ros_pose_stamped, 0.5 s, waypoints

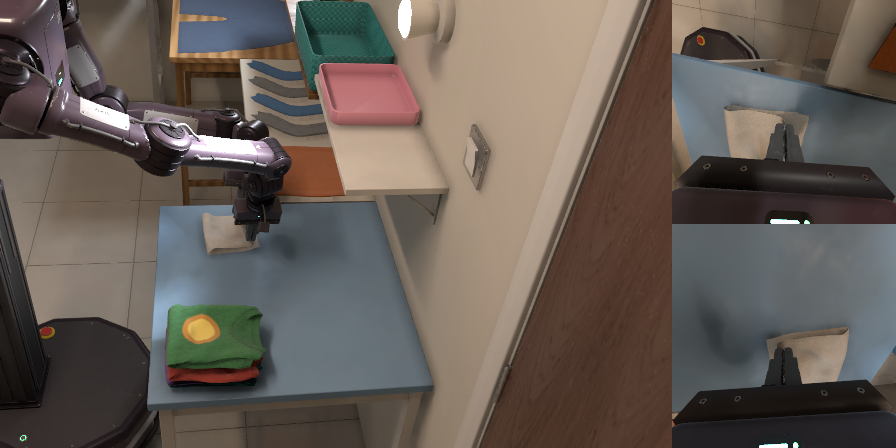R 528 -4 39, -13 21 -97, -98 -14 11, 2. L 509 112 39, -14 -14 -98, 98 10 -15, 3. Base. Camera 440 -1365 1203, 17 76 -63, 99 -14 9
right_pose: {position: {x: 0.5281, y: -0.0042, z: 0.0395}, orientation: {x: -0.746, y: 0.655, z: 0.120, w: 0.034}}
right_gripper: {position: 0.0019}
left_pose: {position: {x: 0.5092, y: 0.1118, z: 0.0388}, orientation: {x: -0.664, y: -0.741, z: 0.098, w: 0.004}}
left_gripper: {position: 0.0025}
base: {forward: 0.0000, left: 0.0000, turn_left: 0.000}

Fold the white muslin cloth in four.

right_pose: {position: {x: 0.5331, y: -0.0034, z: 0.0217}, orientation: {x: -0.747, y: 0.652, z: 0.122, w: 0.032}}
right_gripper: {position: 0.0119}
left_pose: {position: {x: 0.5139, y: 0.1129, z: 0.0233}, orientation: {x: -0.664, y: -0.741, z: 0.099, w: 0.004}}
left_gripper: {position: 0.0176}
base: {forward: 0.0000, left: -0.0001, turn_left: 0.000}
